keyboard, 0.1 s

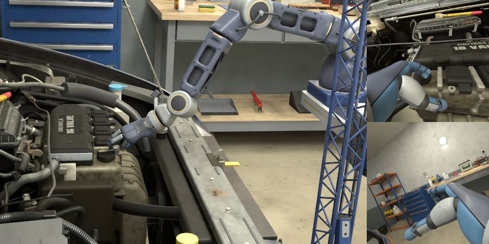R 646 421 2286, -99 9 12, 9 -29 95, 81, tips 13 -10 103, 18 89 104, 3 90 105, -11 90 102. L -143 635 1643, -42 77 49, 77 1 64, 62, tips 13 -2 105, 20 -77 105, 8 -75 105, -9 -34 55. Camera 1439, 2 32 95, 100 -5 0

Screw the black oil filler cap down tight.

L> x3
